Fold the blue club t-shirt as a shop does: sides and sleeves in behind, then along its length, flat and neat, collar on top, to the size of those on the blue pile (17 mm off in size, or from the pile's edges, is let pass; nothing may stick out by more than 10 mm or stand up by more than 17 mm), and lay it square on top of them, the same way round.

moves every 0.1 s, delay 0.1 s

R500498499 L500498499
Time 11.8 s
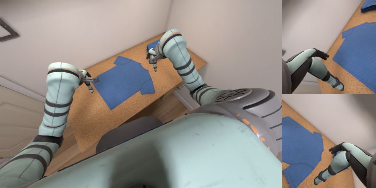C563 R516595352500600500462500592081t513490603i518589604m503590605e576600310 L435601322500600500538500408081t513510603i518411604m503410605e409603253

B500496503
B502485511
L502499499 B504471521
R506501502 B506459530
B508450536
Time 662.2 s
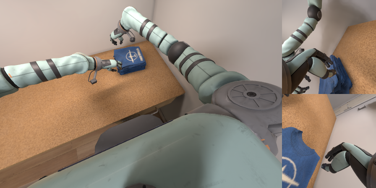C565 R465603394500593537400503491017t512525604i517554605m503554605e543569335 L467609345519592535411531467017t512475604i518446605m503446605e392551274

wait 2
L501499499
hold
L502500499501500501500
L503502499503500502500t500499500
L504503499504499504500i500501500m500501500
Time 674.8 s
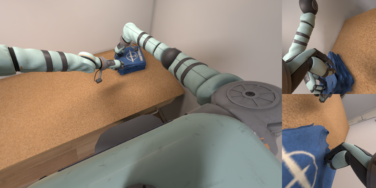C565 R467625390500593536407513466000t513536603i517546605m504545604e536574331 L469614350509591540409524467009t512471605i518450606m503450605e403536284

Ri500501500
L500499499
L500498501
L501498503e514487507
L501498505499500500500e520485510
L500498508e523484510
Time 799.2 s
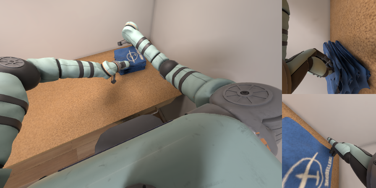C565 R491621401517598498495503600000t554580567i520568588m504571593e536585325 L475624368484570569407512466003t513469604i518453605m503454605e418551290

R501510498502498498500
R500508498
R500505498501499499500
R500502498
Rm500500501
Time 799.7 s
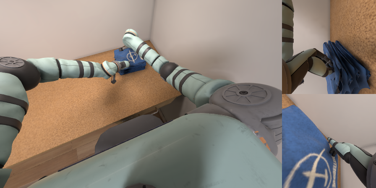C565 R492627401521598501491500600000t554580567i520568588m504571593e537586323 L475624368484570569407512466003t513469604i518453605m503454605e418551290

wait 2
Ri499500500
hold
R500497499
R500496499
R500493498500499500500
R499490498
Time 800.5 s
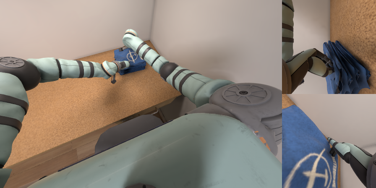C565 R492627401521598502491500600000t554580567i519568588m504571594e537587323 L475624368484570569407512466003t513469604i518453605m503454605e418551290

R498489497500499500500i501500500
R496487496
R494488496500499500500
R492489495500498501500
R491491494
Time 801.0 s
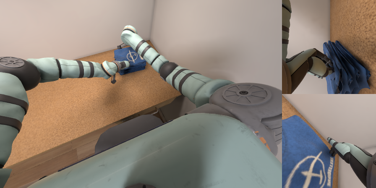C565 R489622400520598502489500599000t554580567i520568588m504571594e536586324 L475624368484570569407512466003t513469604i518453605m503454605e418551290

R490494493500499500500
R490496493500499500500
R489498493500499500500
R489500494500498500500
R490502494
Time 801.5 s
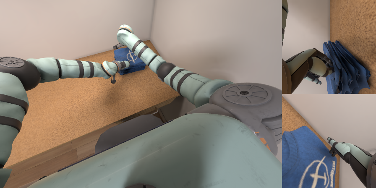C565 R483620397520598503486500599000t554580567i520568588m504571594e533586323 L475624368484570569407512466003t513469604i518453605m503454605e418551290

R491505494500499501500
R492506494500499501500
R494508495500498500500
R496509496
R498508497
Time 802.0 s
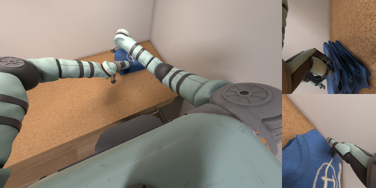C565 R479624395519598503483500599000t554580567i520568588m504571594e531587321 L475624368484570569407512466003t513469604i518453605m503454605e418551290

R498507498501499501500
R499505498
R500502498
hold
R500500499
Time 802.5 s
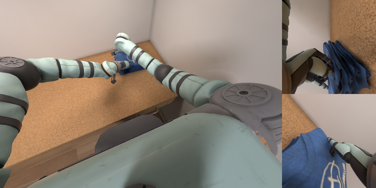C565 R478627394519598504482499598000t554580567i520568588m504571593e531588321 L475624368484570569407512466003t513469604i518453605m503454605e418551291

hold
Rm501499500
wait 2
R500498499
R500496499499499500500
R500493498
R499490498500498500500
R498488498500497501500
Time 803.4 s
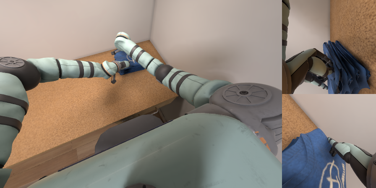C565 R478626394518598503482500598000t554580567i520568588m504570593e531587321 L475624368484570569407512466003t513469604i518453605m503454605e418551290

R497487498500497501500m500501500e502495505
R495488498500497501500
R494490498499497501500
R492492497499496501500
R491493497500496501500
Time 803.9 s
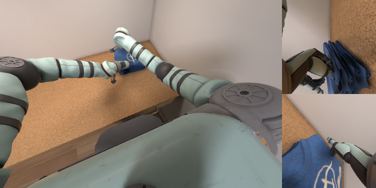C565 R476621394517599504476500597000t554580567i520568588m505571593e532586322 L475624368484570569407512466003t513469604i518453605m503454605e418551290

R491495497500497501500
R491498497500497501500
R491500497500496501500
R491502497500496501500
R492504497500497501500
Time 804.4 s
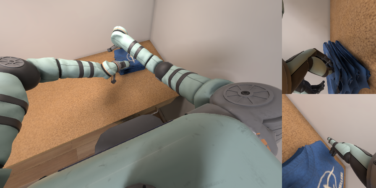C565 R471620393515599505469500595000t554580567i520568588m505571593e530585322 L475624368484570569407512466003t513469604i518453605m503454605e418551290

R494506497500497502500
R495508497499496502500
R496509498499497501500
R497508498500497501500
R499507498
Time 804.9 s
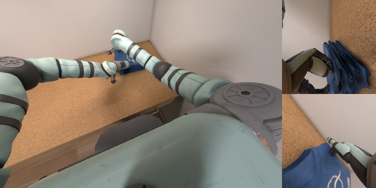C565 R467625392512599504463500593000t554580567i520568588m505571593e529585322 L475624368484570569407512466003t513469604i518453605m503454605e418551290

R500505499500499500500
R500502499500499500500
R500500498m499500500
hold
hold
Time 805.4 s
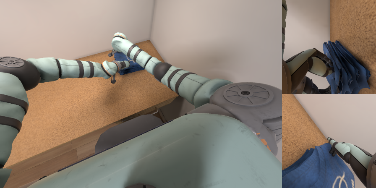C565 R466627392511599505461500592000t554580567i520568588m504571593e529585322 L475624368484570569407512466003t513469604i518453605m503454605e418551290

hold
Ri499500500m500499501
R500499500
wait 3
R500497499i501500500m500501500
R500496499499501501500
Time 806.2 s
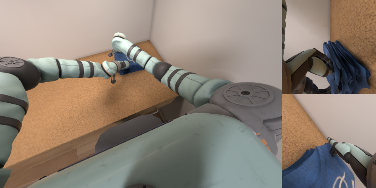C565 R466627392511599505461500592000t554580567i519568588m504570594e529585322 L475624368484570569407512466003t513469604i518453605m503454605e418551290

R500493499498503501500m501501500
R501489499498504500500
R501485499498505501500
R501483500497507501500
R502483501497508501500m499500500
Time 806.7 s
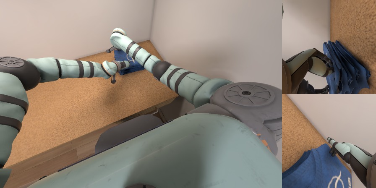C565 R466623392510600500468503595000t554580567i520568588m505571594e528584322 L475624368484570569407512466003t513469604i518453605m503454605e418551290

R504483502497508501500
R505483503497507501500
R506485504497507501500
R507486506496508501500
R508487507496508501500
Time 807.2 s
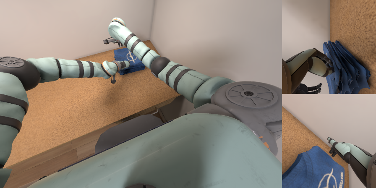C565 R469615395507599493482509598000t554580567i520568588m504571594e525579324 L475624368484570569407512466003t513469604i518453605m503454605e418551290

R510487508497508501500
R511488508497508501500
R512489510497508502500
R514491511497508502500
R514492511497507501500
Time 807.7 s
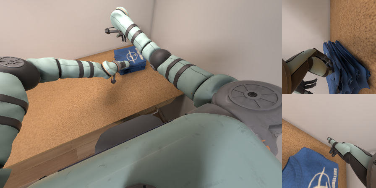C565 R474609400502599485497515599000t554580567i520568588m504571594e523572327 L475624368484570569407512466003t513469604i518453605m503454605e418551290

R514492511497507501500
R513494510498506501500
R510496508498504501500
R507496504499503500500
R504497501
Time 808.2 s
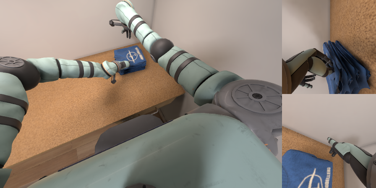C565 R480607406498598479507521598000t554580567i520568588m504571594e523563331 L475624368484570569407512466003t513469604i518453605m503454605e418551290

R503498499500501500500
R502498498
hold
hold
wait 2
R501498496
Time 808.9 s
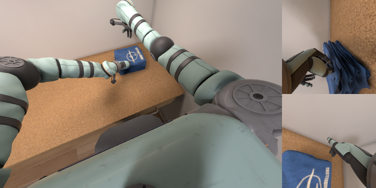C565 R481607407498598479508521597000t554580567i520568588m504571594e523562331 L475624368484570569407512466003t513469604i518453605m503454605e418551290

hold
hold
hold
R501498497
R502498496501499499500
R504499495
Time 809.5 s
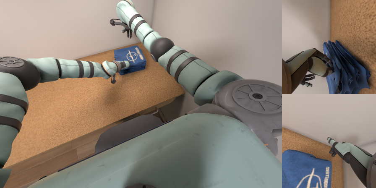C565 R481607406498598479508521597000t554580567i520568588m504571594e523563331 L475624368484570569407512466003t513469604i518453605m503454605e418551290

R506500493502498498500
R507501492502498498500
R508502491503498497500
R509504490503497497500
R508505490503497497500
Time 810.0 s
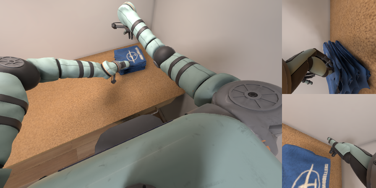C565 R484608404503599484506516598000t554580567i520568588m504571594e527572329 L475624368484570569407512466003t513469604i518453605m503454605e418551290

R507506492503497497500e511512497
R507508493503497496500
R507509493503497496500
R506509493503497497500
R505510494503497497500
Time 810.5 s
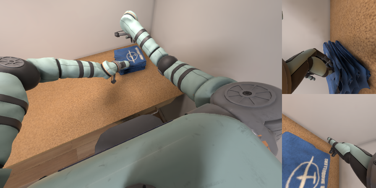C565 R489613400510599490501510600000t554580567i520568588m504571594e533581326 L475624368484570569407512466003t513469604i518453605m503454605e418551290

R504512495503497497500
R504514495503497497500
R503514496503497497500
R503514497503497497500
R502514498503497497500
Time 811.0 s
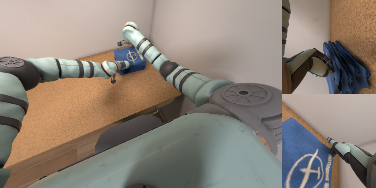C565 R491620399516599497495504600000t554580567i520568588m504571594e538586324 L475624368484570569407512466003t513469604i518453605m503454605e418551290

R501512498503497497500
R501509498502498498500
R501506498501499499500
R500503499
R501501499
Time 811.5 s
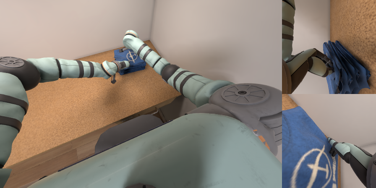C565 R492627398521598502491500600000t554580567i520568588m504571594e539589322 L475624368484570569407512466003t513469604i518453605m503454605e418551290

Rm501500500
R502499499
R503498498
R503498498
R503499499
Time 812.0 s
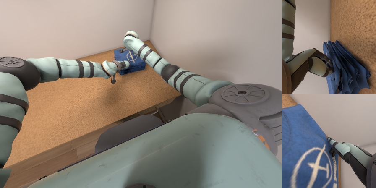C565 R493628398521598502491500600000t554580567i520568588m505571593e540589322 L475624368484570569407512466003t513469604i518453605m503454605e418551290

R503499499
R503498498m499500500
R503498498
R503499499
R502499499
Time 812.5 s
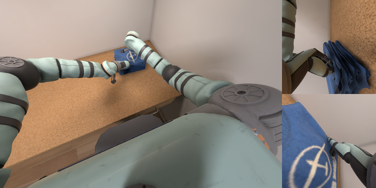C565 R494628398521598502491500600000t554580567i520568588m504570593e541590322 L475624368484570569407512466003t513469604i518453605m503454605e418551290

hold
R501498498
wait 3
R500499499m500501501
hold
hold
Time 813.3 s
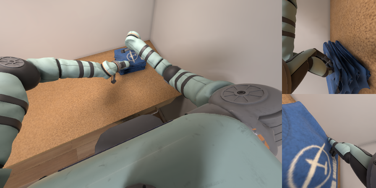C565 R495628398521598502491500600000t554580567i520568588m504571593e542590322 L475624368484570569407512466003t513469604i518453605m503454605e418551290

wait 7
Rm500501500
hold
hold
hold
hold
hold
R501497499
R501496499501499500500m499500500
R500494499
R499491499501499501500
R498489500501498502500m501500500
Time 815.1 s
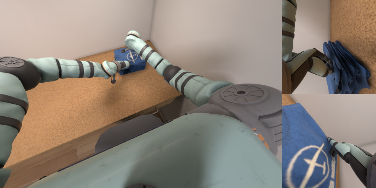C565 R495626398521598503490499600000t554580567i520568588m503571593e542590322 L475624368484570569407512466003t513469604i518453605m503454605e418551290

R496487501501497502500
R494487502501497502500
R491487502502496502500
R489488503502496502500
R488489504502496502500
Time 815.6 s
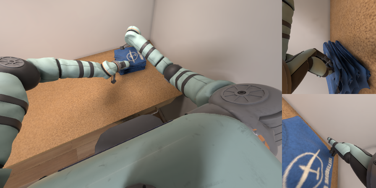C565 R491620400516598507484496599000t554580567i520568588m504571593e542589323 L475624368484570569407512466003t513469604i518453605m503454605e418551290

R486492504502496502500
R485494504502497502500
R485496504501497502500
R484498505502496502500
R484500504502496502500
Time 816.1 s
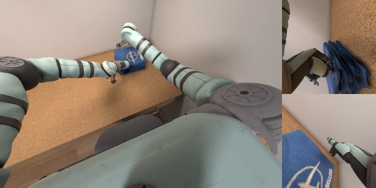C565 R483618403512599510477493597000t554580567i520568588m504571593e538585325 L475624368484570569407512466003t513469604i518453605m503454605e418551290

R485502504502496502500
R487505504502496502500
R488507503502496502500
R489510502502496503500
R491512501502496503500
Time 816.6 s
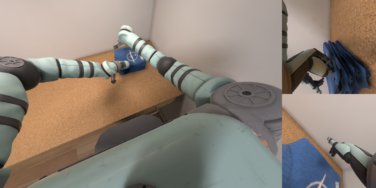C565 R475621406508599514470489595000t554580567i520568588m504571593e533581326 L475624368484570569407512466003t513469604i518453605m503454605e418551290

R494512501502497502500
R496512500502497502500
R498511499501497502500
R500509498
R500505498501499501500
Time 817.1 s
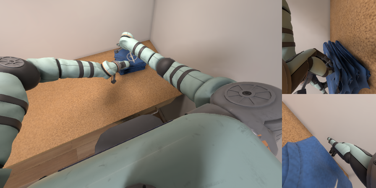C565 R472629407503598517465485593000t554580567i520568588m504571593e532581325 L475624368484570569407512466003t513469604i518453605m503454605e418551290

R500502498
hold
hold
R500499498
hold
hold
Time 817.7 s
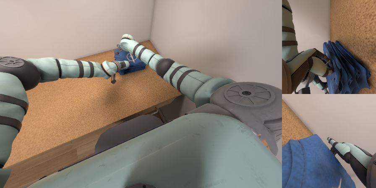C565 R472631407503598518465484592000t554580567i520568588m504571593e532582325 L475624368484570569407512466003t513469604i518453605m503454605e418551290

R501498497
R502498495
R503498494
R502498494
R502498494
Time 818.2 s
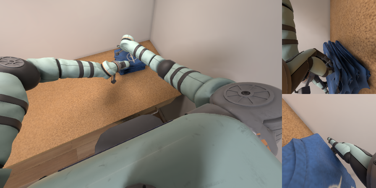C565 R473631406502598518465484592000t554580567i520568588m504571593e533584324 L475624368484570569407512466003t513469604i518453605m503454605e418551290

R502498495
R502498495
R502498494e504500502
R502498494
R502498495
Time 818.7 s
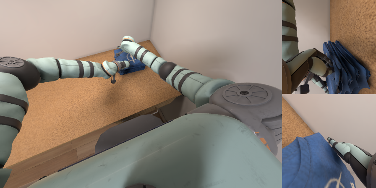C565 R474630403503598518465484592000t554580567i520568588m504571593e536586324 L475624368484570569407512466003t513469604i518453605m503454605e418551290

R501498495
R501498494
R499498495500498500500
R497499497499497500500
R495498497499497500500
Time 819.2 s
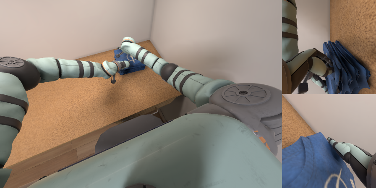C565 R474630401502598518464484592000t554580567i520568588m504571593e538587323 L475624368484570569407512466003t513469604i518453605m503454605e418551290

R495498497500497499500
R495498497500497500500
R495498497500497500500
R496498498500497500500
R496498498500496500500
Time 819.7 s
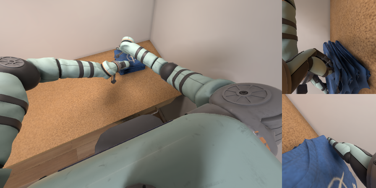C565 R471631400502598517458485590000t554580567i520568588m504571593e537587323 L475624368484570569407512466003t513469604i518453605m503454605e418551290

R495498497500496500500
R495498497500497500500
R496498497499497500500
R496498497499497500500
R495498497500497500500
